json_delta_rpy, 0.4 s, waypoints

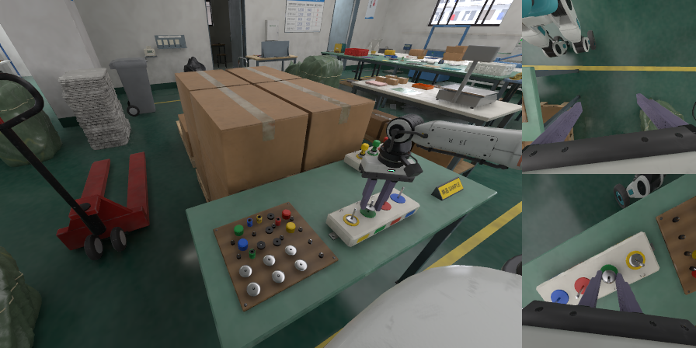R 317 -598 69, 0 0 -100, 70 71 0, 33. L 417 341 281, 0 0 -100, 0 100 0, 128. Base. Camera 142 -50 528, 66 -46 -59, -58 -82 0

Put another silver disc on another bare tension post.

{"right": {"position": {"x": -0.5, "y": -0.8, "z": -16.9}, "rotation": {"roll": -0.1, "pitch": 0.0, "yaw": 0.0}, "grip": 0.37}, "left": {"position": {"x": -0.2, "y": 0.4, "z": -0.2}}}
